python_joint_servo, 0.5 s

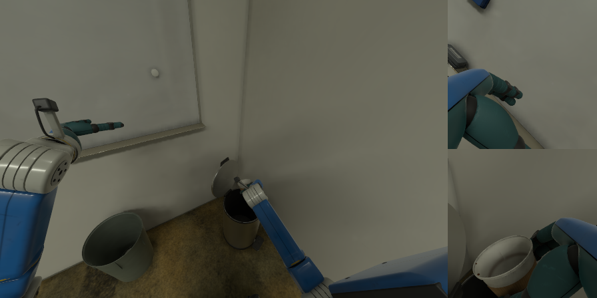R joints 9 13 -11 103 -18 -73 93, 613 -242 541, 51 25 -82, 44 -90 0, 55, tips 16 10 124, 21 80 126, 3 79 126. L joints 34 36 -1 137 9 -95 121, 583 237 965, 86 -46 -20, -45 -89 10, 96, tips 15 12 123, 21 -106 124, 4 -106 125. Torso joints 343. Base. Head -12 35. Camera 139 -18 1151, 80 -17 -58, -21 -98 0
right.servo_j([0.164, 0.223, -0.195, 1.796, -0.313, -1.266, 1.617])
right.gripper.move(0.055)
right.move_thumb(0.016, 0.010, 0.124)
right.move_index(0.021, 0.080, 0.126)
right.move_middle(0.003, 0.079, 0.126)
left.servo_j([0.597, 0.637, -0.013, 2.393, 0.152, -1.665, 2.104])
left.gripper.move(0.096)
left.move_thumb(0.015, 0.012, 0.123)
left.move_index(0.021, -0.106, 0.124)
left.move_middle(0.004, -0.106, 0.125)
torso.move(0.343)
base.move(0.000, 0.000, 0.000)
head.move(-0.208, 0.612)

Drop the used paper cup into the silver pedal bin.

right.servo_j([0.253, 0.221, -0.295, 1.370, -0.415, -1.093, 1.872])
right.gripper.move(0.040)
right.move_thumb(0.017, 0.019, 0.125)
right.move_index(0.021, 0.074, 0.125)
right.move_middle(0.004, 0.076, 0.125)
